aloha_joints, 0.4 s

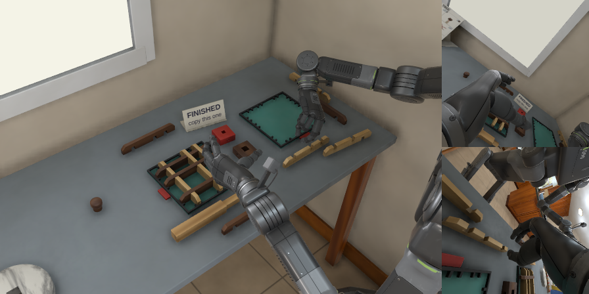R joints 41 32 -35 62 97 -105 -140, 440 -212 87, 13 50 -86, -84 51 16, 25, tips 15 27 124, 24 67 125, 6 67 125, -10 40 66, -21 39 60. L joints 6 25 -10 117 -132 33 -121, 492 120 277, 35 -91 -22, -93 -33 -13, 96, tips 15 12 123, 21 -106 124, 4 -106 125, -13 -107 122, -28 -104 102. Torso joints 367. Base. Camera 99 833 1057, 37 -62 -69, -85 -53 2
[0.111, 0.444, -0.168, 2.047, -2.302, 0.584, -2.105, 1.00, 0.015, 0.012, 0.123, 0.021, -0.106, 0.124, 0.004, -0.106, 0.125, -0.013, -0.107, 0.122, -0.028, -0.104, 0.102, 0.721, 0.566, -0.603, 1.083, 1.693, -1.835, -2.442, 0.26, 0.015, 0.027, 0.124, 0.024, 0.067, 0.125, 0.006, 0.067, 0.125, -0.010, 0.040, 0.066, -0.021, 0.039, 0.060, 0.367, 0.000, 0.000, 0.000]

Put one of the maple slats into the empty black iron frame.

[0.111, 0.444, -0.168, 2.047, -2.302, 0.583, -2.105, 1.00, 0.015, 0.012, 0.123, 0.021, -0.106, 0.124, 0.004, -0.106, 0.125, -0.013, -0.107, 0.122, -0.028, -0.104, 0.102, 0.720, 0.602, -0.701, 1.169, 1.596, -1.829, -2.604, 0.26, 0.015, 0.027, 0.124, 0.024, 0.067, 0.125, 0.006, 0.067, 0.125, -0.010, 0.040, 0.066, -0.021, 0.039, 0.060, 0.368, 0.000, 0.000, 0.000]
